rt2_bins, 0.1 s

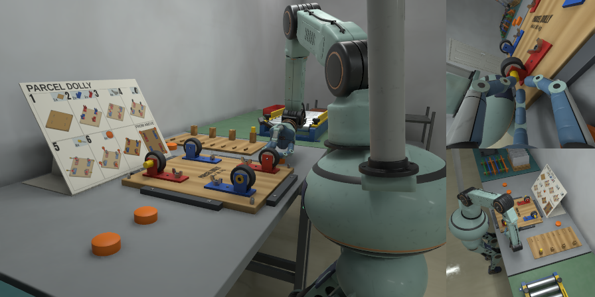R 206 -175 861, 0 96 -29, -1 -29 -96, 18, tips 0 -17 144, 14 8 145, -15 9 146. Base. Camera -72 805 1114, 41 -88 -24, -91 -42 2

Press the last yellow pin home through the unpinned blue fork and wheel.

0 138 110 130 107 128 128 202 128 127 128 128 128 128 128 128 128 128 128 128
